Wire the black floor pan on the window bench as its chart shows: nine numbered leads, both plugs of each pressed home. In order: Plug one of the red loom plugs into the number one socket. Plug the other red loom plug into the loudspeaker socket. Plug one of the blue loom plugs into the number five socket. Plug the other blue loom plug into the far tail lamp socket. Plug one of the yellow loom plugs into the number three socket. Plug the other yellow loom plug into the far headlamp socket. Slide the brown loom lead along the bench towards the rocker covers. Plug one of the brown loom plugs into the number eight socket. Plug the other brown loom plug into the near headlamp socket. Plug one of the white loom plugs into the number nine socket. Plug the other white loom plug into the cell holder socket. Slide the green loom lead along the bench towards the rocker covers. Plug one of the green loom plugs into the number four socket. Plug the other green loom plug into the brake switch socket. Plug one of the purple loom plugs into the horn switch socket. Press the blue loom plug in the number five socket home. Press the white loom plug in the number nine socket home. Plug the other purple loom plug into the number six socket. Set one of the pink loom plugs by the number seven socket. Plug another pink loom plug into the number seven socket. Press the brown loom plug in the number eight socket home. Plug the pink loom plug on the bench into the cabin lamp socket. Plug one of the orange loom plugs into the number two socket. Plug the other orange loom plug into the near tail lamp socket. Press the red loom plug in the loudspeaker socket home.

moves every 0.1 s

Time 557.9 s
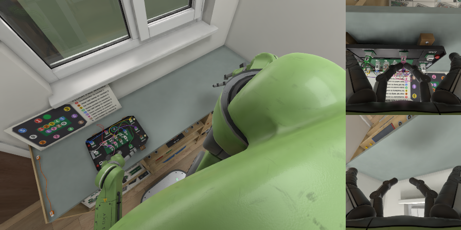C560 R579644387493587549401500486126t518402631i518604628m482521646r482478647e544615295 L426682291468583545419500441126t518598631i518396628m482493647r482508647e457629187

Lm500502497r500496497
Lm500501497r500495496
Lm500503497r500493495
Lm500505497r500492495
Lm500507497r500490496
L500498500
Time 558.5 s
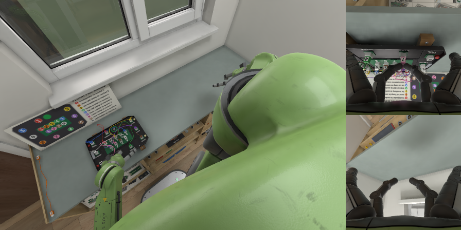C560 R579644387493587549401500486126t518402631i518604628m482521646r482478647e545615295 L426683291468584544419500441126t518598631i518396628m482491645r482508645e457629187

hold
L500498501
hold
hold
hold
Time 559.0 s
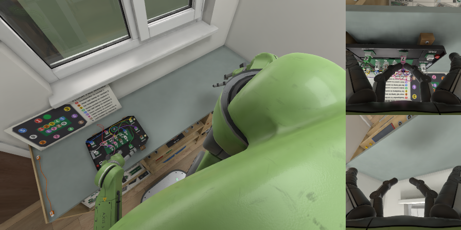C560 R579644387493587549401500486126t518402631i518604628m482521646r482478647e545615295 L426682292468584544419500441126t518598631i518396628m482491645r482507645e457629188

Lm500492499r500508499
hold
Lm500492499r500508499
Lm500489501r500511501
Lm500493502r500508502
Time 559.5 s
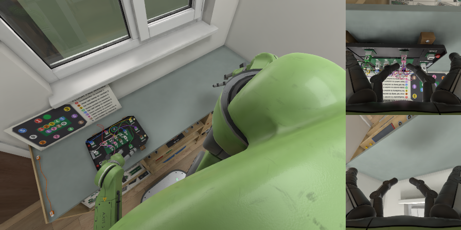C560 R579644387493587549401500486126t518402631i518604628m482521646r482478647e544615295 L426682292468584544419500441126t518598631i518396628m482483644r482516644e457629187

hold
hold
Lm500500501
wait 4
L500500498
hold
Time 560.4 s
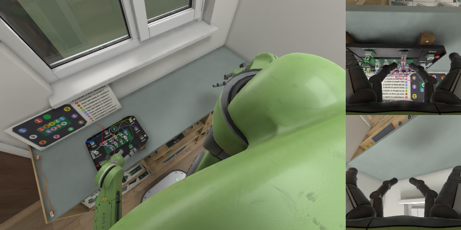C560 R579644387493587549401500486126t518402631i518604628m482521646r482478647e544615295 L426682291468584544419500441126t518598631i518396628m482478647r482521646e457629187

hold
L499500500
hold
L500500499
L502497496
L503492494
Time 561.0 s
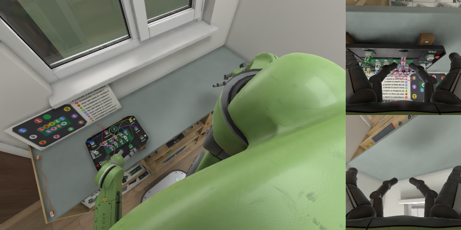C560 R579644387493587549401500486126t518402631i518604628m482521646r482478647e544615295 L426682291468584544419500441126t518598631i518396628m482478647r482521646e457629187

L504482493
L505472493
L503461494
L501453497
L500457498
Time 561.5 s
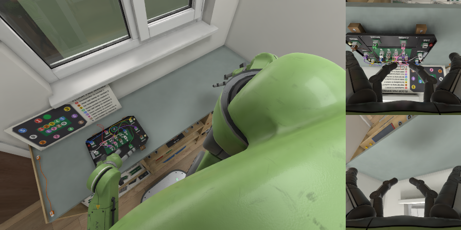C560 R579644387493587549401500486126t518402631i518604628m482521646r482478647e544615295 L428666288468584545419500441126t518598631i518396628m482478647r482521646e456625185

L500468499
L499483499
hold
hold
hold
Lt500495505m500504500r500497500
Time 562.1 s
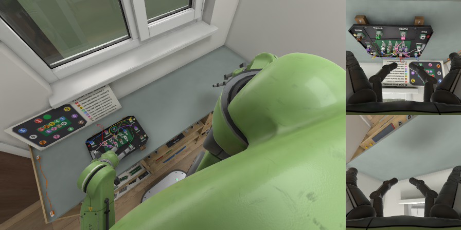C560 R579644387493587549401500486126t518402631i518604628m482521646r482478647e544615295 L428657288468584544419500441126t518598631i518396628m482478647r482521646e456623186

Lt500501500
Lt500501499
Lt500504496
Lt500502498
Lt500500499
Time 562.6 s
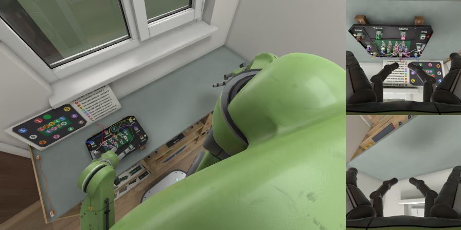C560 R579644387493587549401500486126t518402631i518604628m482521646r482478647e544615295 L428658288468584544419500441126t518599630i518396628m482482647r482518646e456623186

Lt500499500
hold
Lt500500501
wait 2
L498501502501498498500
L497502505502496496500t500501499e502506509
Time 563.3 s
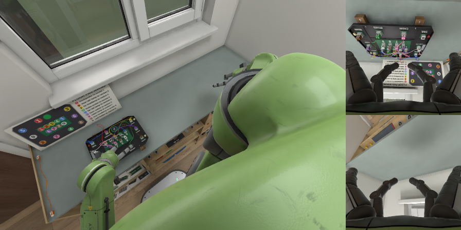C560 R579644387493587549401500486126t518402631i518604628m482521646r482478647e544615295 L427658289468584544420502440126t518599631i518396628m482482647r482518646e456623186

L495503510503492492500t500501500
L492504514504488488500
L488505519506484484500t500501499
L486507521506481482500t500502498
L484507521507480482500
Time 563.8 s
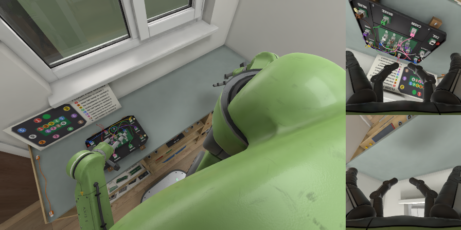C560 R579643387493587549401500486126t518402631i518604628m482521646r482478647e545614295 L422660298478587545442525423126t518601630i518396628m482482647r482518646e458626197

L482506520507480482500t500499500
L480506518508480482500
L478505517508480482500
L476504515507480483500t500499501
L474502515508480483500
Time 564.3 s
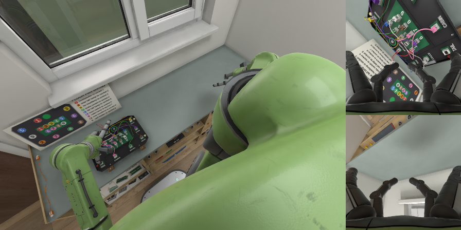C560 R579643387493587549401500486126t518402631i518604628m482521646r482478647e545614295 L411663307489586550484548414126t518599631i518396628m482482647r482518646e456627209

L472501513508480483500
L470500511508479484500
L468498509508479484500t500501500
L467498508508479484500
L465498506509479484500
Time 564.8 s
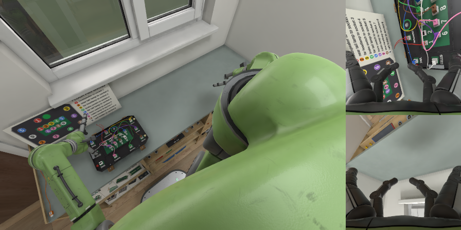C560 R579643387493587549401500486126t518402631i518604628m482521646r482478647e545614295 L395662313493580559532558425126t518600631i518396628m482482647r482518646e450627218

L464498503509479484500t500502498
L462498501509479484500
L461497500509479485500
L460498498509479485500t500499500
L459499495509479485500t500498501
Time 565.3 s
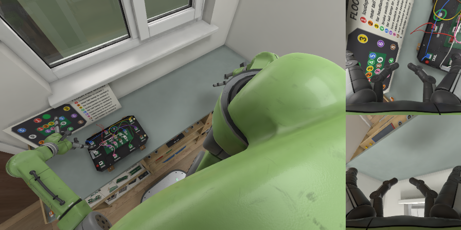C560 R579643387493587549401500486126t518402631i518604628m482521646r482478647e545614295 L375662314491572569571553454126t518601630i518396628m482482647r482518646e442626224

L458501491510479485500
L457502489510479486500t500498501
L456504487510478486500t500499501
L456506485510478486500
L456510481511478486500
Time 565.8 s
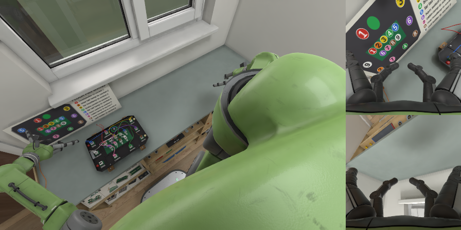C560 R579643387493587549401500486126t518402631i518604628m482521646r482478647e545614295 L352664308482562576594535494126t518598631i518396628m482482647r482518646e433626225

L456513478511479486500
L456517475511479487500
L456520474511479487500
L460524474511480488500
L465524476509482490500
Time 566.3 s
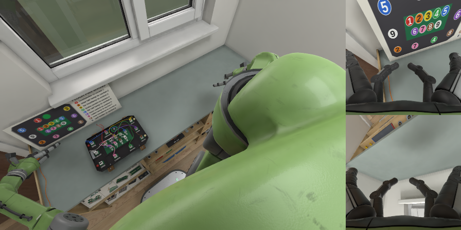C560 R579643387493587549401500486126t518402631i518604628m482521646r482478647e545614295 L330673296468553579594509533126t518598631i518396628m482482647r482518646e424627224

L474524482507486492500
L482521488505491495500
L492517493502495498500
L498511497
L501505499
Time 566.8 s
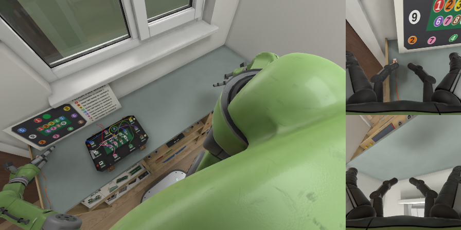C560 R580643387493587549401500486126t518402631i518604628m482521646r482478647e545614295 L323682291462550578590500544126t518598631i518396628m482482647r482518646e418628224

hold
L501500500500500500500
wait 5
L501499499
hold
hold
hold
